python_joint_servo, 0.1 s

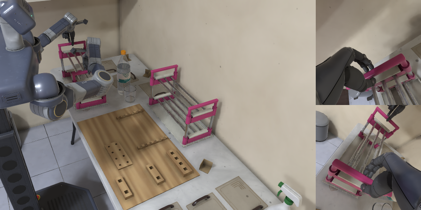R joints -35 79 -64 42 73 -66 -15, 389 338 1005, -3 -5 -100, 6 100 -5, 20, tips 14 25 125, 23 60 125, 7 61 125, -10 43 56, -22 42 51. L joints 76 72 -57 57 23 -85 58, 409 734 1007, 0 1 -100, 0 -100 -1, 20, tips 15 -28 125, 24 -62 126, 7 -64 125, -11 -43 56, -22 -42 51. Torso joints 611. Base. Camera -9 -1087 1868, 43 67 -61, 87 -50 6
right.servo_j([-0.613, 1.380, -1.116, 0.736, 1.274, -1.148, -0.254])
right.gripper.move(0.020)
right.move_thumb(0.014, 0.025, 0.125)
right.move_index(0.023, 0.060, 0.125)
right.move_middle(0.007, 0.061, 0.125)
right.move_ring(-0.010, 0.043, 0.056)
right.move_little(-0.022, 0.042, 0.051)
left.servo_j([1.328, 1.254, -0.998, 0.989, 0.409, -1.477, 1.006])
left.gripper.move(0.020)
left.move_thumb(0.015, -0.028, 0.125)
left.move_index(0.024, -0.062, 0.126)
left.move_middle(0.007, -0.064, 0.125)
left.move_ring(-0.011, -0.043, 0.056)
left.move_little(-0.022, -0.042, 0.051)
torso.move(0.611)
base.move(0.000, 0.000, 0.000)

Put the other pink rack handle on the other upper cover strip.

right.servo_j([-0.611, 1.397, -1.107, 0.741, 1.275, -1.168, -0.248])
right.gripper.move(0.034)
right.move_thumb(0.015, 0.022, 0.125)
right.move_index(0.024, 0.070, 0.125)
right.move_middle(0.007, 0.071, 0.125)
right.move_ring(-0.010, 0.042, 0.059)
right.move_little(-0.022, 0.041, 0.054)
left.servo_j([1.326, 1.270, -0.987, 0.995, 0.414, -1.496, 0.999])
left.gripper.move(0.034)
left.move_thumb(0.015, -0.023, 0.124)
left.move_index(0.024, -0.072, 0.125)
left.move_middle(0.007, -0.071, 0.125)
left.move_ring(-0.011, -0.042, 0.060)
left.move_little(-0.022, -0.041, 0.054)
